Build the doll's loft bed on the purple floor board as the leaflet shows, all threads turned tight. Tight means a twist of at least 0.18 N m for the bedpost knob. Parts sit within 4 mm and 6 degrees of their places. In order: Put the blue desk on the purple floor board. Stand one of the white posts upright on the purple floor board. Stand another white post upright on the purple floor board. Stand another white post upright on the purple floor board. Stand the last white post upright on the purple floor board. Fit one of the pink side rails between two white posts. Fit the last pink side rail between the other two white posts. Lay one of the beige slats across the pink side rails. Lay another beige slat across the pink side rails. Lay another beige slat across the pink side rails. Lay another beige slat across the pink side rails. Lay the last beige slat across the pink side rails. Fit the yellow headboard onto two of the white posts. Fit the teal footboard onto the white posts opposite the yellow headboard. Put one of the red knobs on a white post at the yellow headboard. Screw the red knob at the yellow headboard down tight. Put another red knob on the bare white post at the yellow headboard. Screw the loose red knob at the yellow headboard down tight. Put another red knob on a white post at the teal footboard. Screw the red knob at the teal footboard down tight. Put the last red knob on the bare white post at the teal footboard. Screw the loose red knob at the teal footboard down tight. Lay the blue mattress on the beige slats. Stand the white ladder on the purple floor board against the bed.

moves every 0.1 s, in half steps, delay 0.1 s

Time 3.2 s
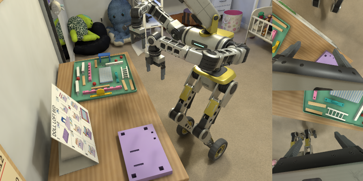C536 R491651591500600500440500580110e517608658 L514662514500600500560500420110e573622475

hold
B500500496
B500500486
B500500471
R501500502 L499500502 B500500458
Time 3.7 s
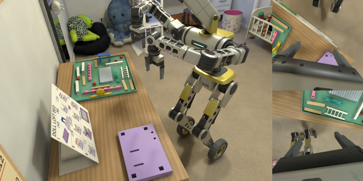C536 R492651594500600500442500582110e518608659 L512662516500600500558500419110e571623476

B500500447
R501500502 B500500438
R501500502 B500500431
L501500502 B500500428
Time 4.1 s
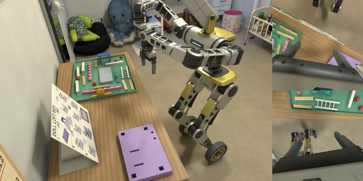C536 R498651614500600500457500590110e533608672 L504663533500600500543500410110e557623482

B500500428
B500500431
B500500437
B500500445
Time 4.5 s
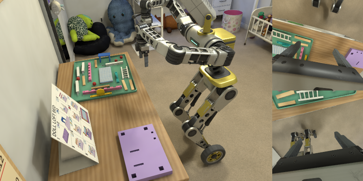C536 R509651636500600500477500597110e557608686 L498663557500600500523500403110e538622496

B500500456
L499500498 B500500469
B500500483
R498500499 B500500493
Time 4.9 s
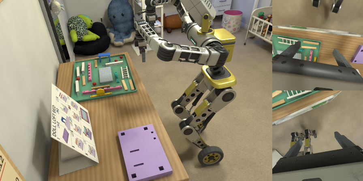C536 R518651648500600500489500599110e573608691 L497662570500600500511500401110e528622506

L499500498 B502500494
R499500498 L499500498 B504500488
B505500480
L501500502 B507500472
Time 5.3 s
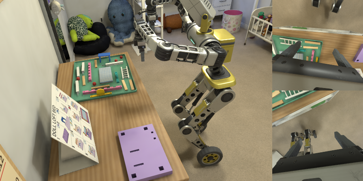C536 R519651650500600500492500600110e576608692 L496663572500600500508500400110e525622507

R501500502 B509500465
R501500502 B511499458
B512499452
B513499446
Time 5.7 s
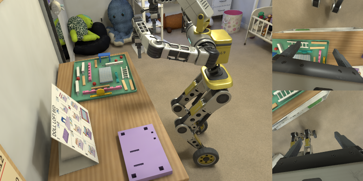C536 R524651659500600500504500600110e585608694 L493662585500600500496500400110e515623516

B515499441
B516499436
B517499432
L501500502 B518499428
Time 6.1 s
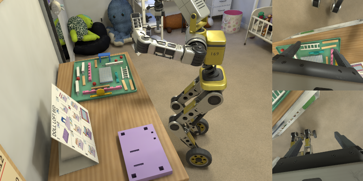C536 R535651673500600500523500597110e601608696 L490663606500600500478500403110e501622533

B519499425
R501500502 B520499422
B520499420
B521498418
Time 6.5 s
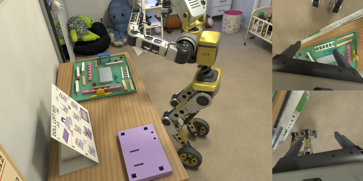C536 R553651687500600500545500589110e621608694 L493662632500600500455500410110e486622559

B521498418
B521498418
B520499419
B520499420
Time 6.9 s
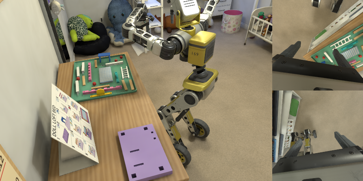C536 R574651697500600500566500575110e642608687 L503663659500600500434500425110e478622590

B520499422
B519498424
B518498427
B517499431
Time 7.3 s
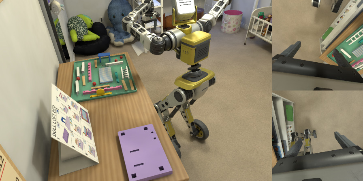C536 R596651701500600500582500558110e660608675 L518663681500600500418500442110e477622620

B517500436
B515500441
B514499446
B512499452
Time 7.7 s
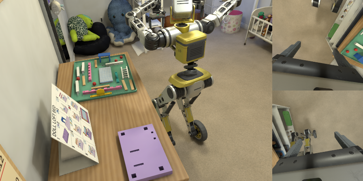C536 R614651701500600500591500541110e672608662 L533663696500600500409500459110e482622645

B511499459
R498500501 L498500499 B509500465
B507500471
B505500479
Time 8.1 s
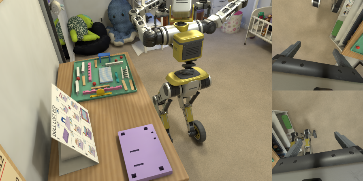C536 R625651699500600500596500529110e678608653 L544663704500600500404500471110e487622661

B503500486
R498500501
hold
hold
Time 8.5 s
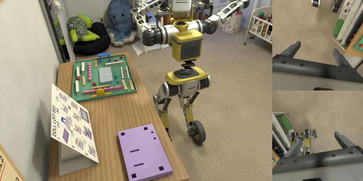C536 R628651698500600500597500526110e680608649 L548662706500600500403500474110e490623666

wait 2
L502498499
L509490495498502494500
L519476488496502487500
L530460481494504481500
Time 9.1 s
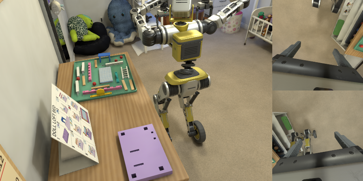C536 R628651698500600500597500526110e680608649 L549662705502600499403501475110e490622665

L542442473492506473500
L549424463490510465500
L549406454488512460500
L546390445486516454500
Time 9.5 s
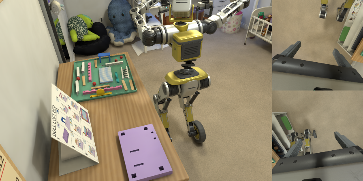C536 R628651698500600500597500526110e680608649 L557649699521597493404520479110e490621665

L541374434485520450500e500500500
L530358424486524446500
L514346414486528444500
L493338406486534444500
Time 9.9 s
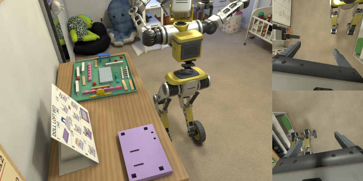C536 R628651698500600500597500526110e680608649 L565626687549585481413548487110e489620664

L471338400487538443500
L447342397489540443500e498500499
L421352396490542445500e498502501
L403368397493544448500e496500499
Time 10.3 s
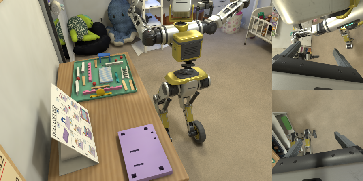C536 R628651698500600500597500526110e680608649 L560586664573551455444583502110e488618663

L390388403496544451500e495498497
L382408412499544454500e495500497
L379428423500542458500e496498499
L383446434502538464500e496500499
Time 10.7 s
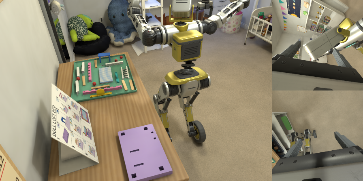C536 R628651698500600500597500526110e680608649 L537561642568523430480597513110e487617663

L392462446504532470500e498500499
L408476456505528476500
L428486467503522482500
L450492479502516487500
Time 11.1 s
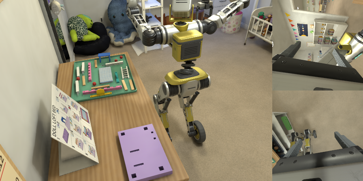C536 R628651698500600500597500526110e680608649 L515552631555512417505598517110e485616662

L472496490502510491500
L489500497
L498500501
hold
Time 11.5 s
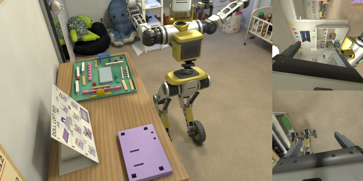C536 R628651698500600500597500526110e680608649 L506551627547509412516597518110e485617662

hold
hold
L495500497500502500500
L478498490501506496500
L453498483503512489500
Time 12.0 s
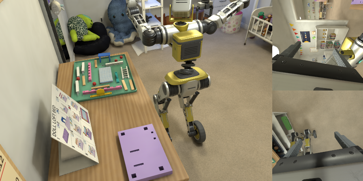C536 R628651698500600500597500526110e680608649 L505550626546509412516597518110e485617662

L428500475506518484500
L406504469508526477500
L384514466512532471500
L363528467516538468500
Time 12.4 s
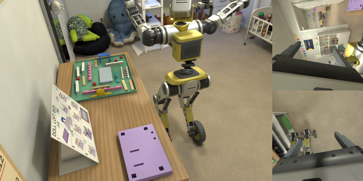C536 R628651698500600500597500526110e680608649 L487551620532507406533592519110e484617662

L347544470519542465500
L335564478525546464500e499498498
L330588490528548460500e500498500
L333612505532550459500
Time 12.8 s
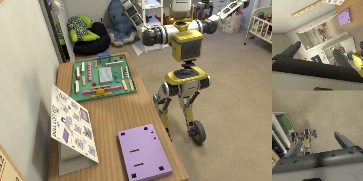C536 R628651698500600500597500526110e680608649 L453562614505518402562576517110e483617661

L342632522538552458500
L357648538541550457500
L378660555544548458500
L402666571546546459500
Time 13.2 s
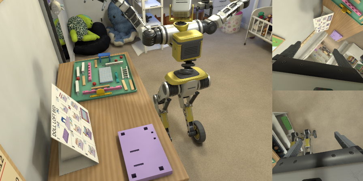C536 R628651698500600500597500526110e680608649 L423588618483543411585552508110e481617661

L428662582546542459500
L453652589547536461500
L472638590546532464500e501496498
L491620588543528469500
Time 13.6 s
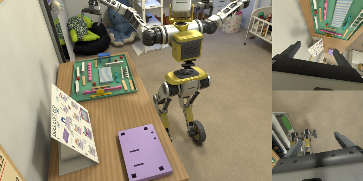C536 R628651698500600500597500526110e680608649 L406627638479579442598520491110e480619661

L503600582538522472500
L510580570531518476500
L513562557525514480500
L512542542519508486500
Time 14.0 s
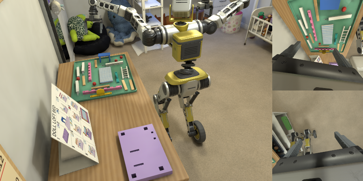C536 R628651698500600500597500526110e680608649 L406646653488593465598505480110e480619661

L507522525512504492500
L503508510
L501502502
hold
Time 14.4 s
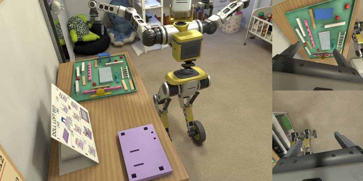C536 R628651698500600500597500526110e680608649 L408652659493597475597500476110e480619661

hold
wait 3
L501510504502490501460
L502522508506476505500
L503534512506464507500
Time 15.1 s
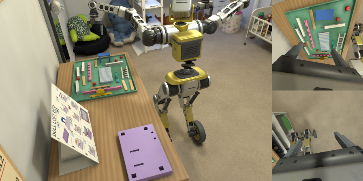C536 R628651698500600500597500526110e680608649 L408654660494597476598502481080e480620661

L506542515509454508500
L508550519512444511500
L508556521512438511500
L509560522511434509500
